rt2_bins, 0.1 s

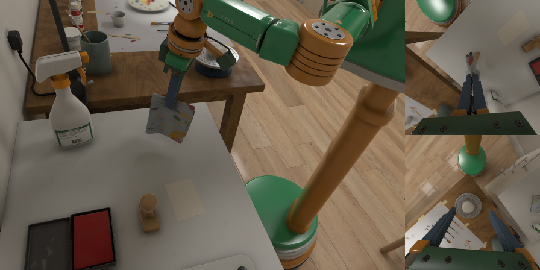R 327 36 1017, 0 0 -100, 0 100 0, 80. L 333 384 880, 17 -1 -99, -18 98 -4, 3. Camera 78 821 1291, 26 -66 -71, -88 -47 11

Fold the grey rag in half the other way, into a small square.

0 128 128 128 128 128 128 0 131 123 128 118 129 150 255
